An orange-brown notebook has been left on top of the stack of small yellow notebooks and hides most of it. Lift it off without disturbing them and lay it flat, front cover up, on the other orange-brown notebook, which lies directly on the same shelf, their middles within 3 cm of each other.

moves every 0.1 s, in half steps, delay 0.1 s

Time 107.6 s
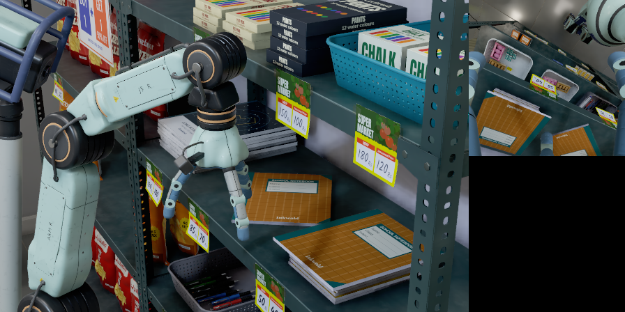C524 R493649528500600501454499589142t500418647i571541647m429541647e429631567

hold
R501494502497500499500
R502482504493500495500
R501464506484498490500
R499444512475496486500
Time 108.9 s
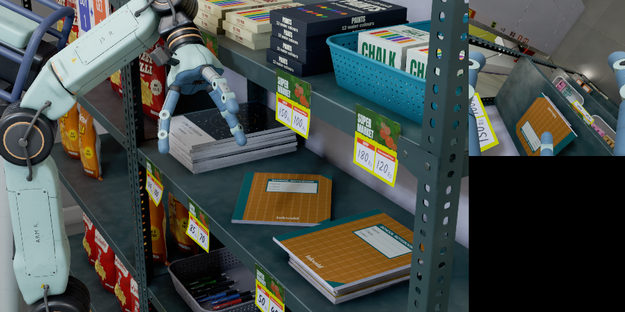C524 R490619542529566431460574554142t500418647i571541647m429541647e406630570

R489526563456492466500
R495548572462488463500
R503568574471488463500
R515582575480490465500
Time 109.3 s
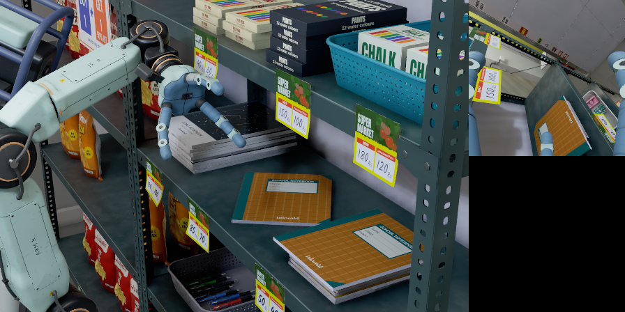C524 R488625556547531418480595524142t500418647i571541647m429541647e398632552

R528588571487492469500
R542588566490494476500
R554586563494498483500
R563582560496502488500
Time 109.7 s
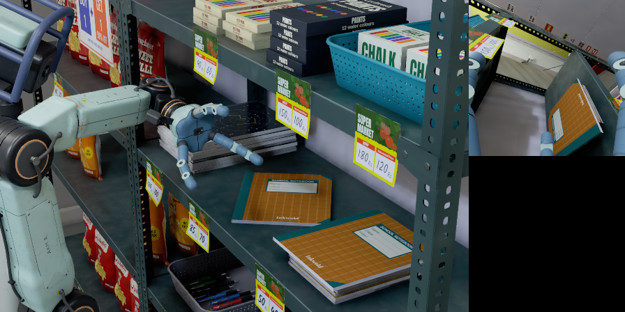C524 R495643571556511418500599513142t500418647i571541647m429541647e405631551

R571576558499504494500
R579572555498508496500
R582568553497510499500
R587566553499512503500
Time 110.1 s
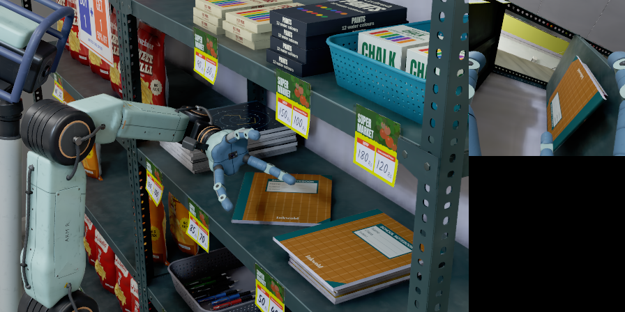C524 R511659583552506415506599510142t500418647i571541647m429541647e420630571

R590560551498514505500
R593556548499516507500
R594552545498518510500
R587546540498516510500
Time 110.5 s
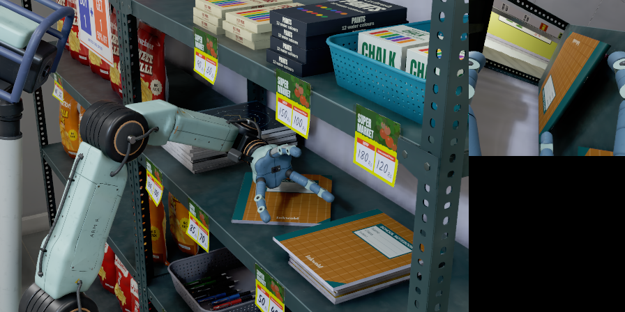C524 R530672593541507409503600509142t500418647i571541647m429541647e441638591

R573536531499514507500
R556524523499510507500
R537514515500506504500
R521508510499504503500
